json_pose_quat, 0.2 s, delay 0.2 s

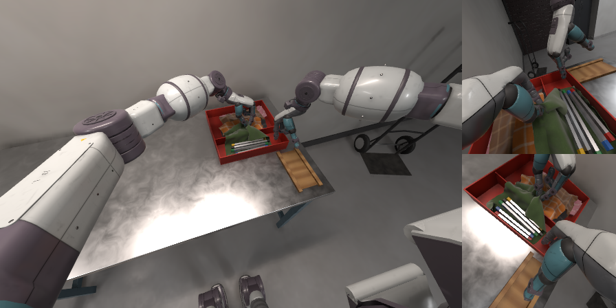R 569 -374 105, -50 -5 -86, 84 18 -50, 83, tips 21 -14 152, 22 126 154, 9 54 93. L 735 -252 89, -29 -14 -95, -9 99 -12, 0, tips 20 -48 151, 25 -66 153, 8 -56 79. Base. Head -14 54. Camera 163 -18 673, 56 -14 -81, -25 -97 0
{"right": {"position": [0.569, -0.374, 0.105], "rotation": [0.184, -0.611, -0.747, 0.186], "gripper": 0.083, "thumb": [0.021, -0.014, 0.152], "index": [0.022, 0.126, 0.154], "middle": [0.009, 0.054, 0.093]}, "left": {"position": [0.735, -0.252, 0.089], "rotation": [0.151, 0.037, -0.986, 0.067], "gripper": 0.000, "thumb": [0.020, -0.048, 0.151], "index": [0.025, -0.066, 0.153], "middle": [0.008, -0.056, 0.079]}, "base": [0.000, 0.000, 0.000], "head": [-0.250, 0.951]}

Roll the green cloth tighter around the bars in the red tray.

{"right": {"index": [0.021, 0.129, 0.153]}, "left": {"position": [0.718, -0.251, 0.101], "rotation": [0.149, 0.036, -0.986, 0.060], "thumb": [0.025, -0.075, 0.140], "index": [0.030, -0.041, 0.141]}, "head": [-0.248, 0.951]}
